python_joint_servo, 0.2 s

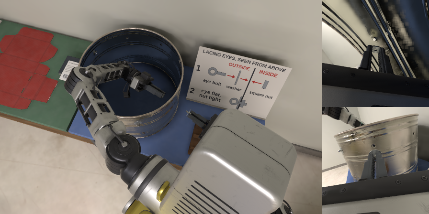R joints 39 12 -75 77 -22 37 -117, 369 184 193, -8 99 14, 100 8 0, 6. L joints 73 74 -120 72 11 91 89, 359 337 206, 8 -100 0, 71 6 -70, 16. Torso joints 476. Base. Camera -7 46 1117, 32 25 -91, 64 -77 1
right.servo_j([0.689, 0.204, -1.302, 1.336, -0.377, 0.645, -2.042])
right.gripper.move(0.006)
left.servo_j([1.266, 1.292, -2.095, 1.253, 0.196, 1.587, 1.554])
left.gripper.move(0.016)
torso.move(0.476)
base.move(0.000, 0.000, 0.000)

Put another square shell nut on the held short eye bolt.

right.servo_j([0.695, 0.203, -1.307, 1.340, -0.379, 0.635, -2.035])
right.gripper.move(0.000)
left.servo_j([1.266, 1.292, -2.094, 1.256, 0.196, 1.583, 1.553])
left.gripper.move(0.000)
